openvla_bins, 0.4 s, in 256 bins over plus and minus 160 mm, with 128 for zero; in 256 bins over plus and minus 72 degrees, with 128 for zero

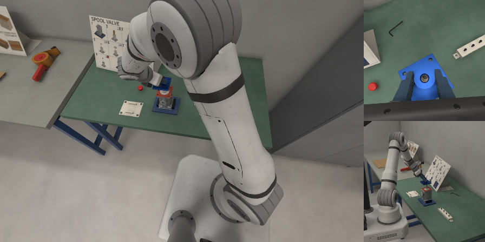R -97 -194 723, 36 -7 93, 83 48 -28, 36. Camera 767, 0 -47 -88

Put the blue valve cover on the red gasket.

131 133 146 128 128 128 0
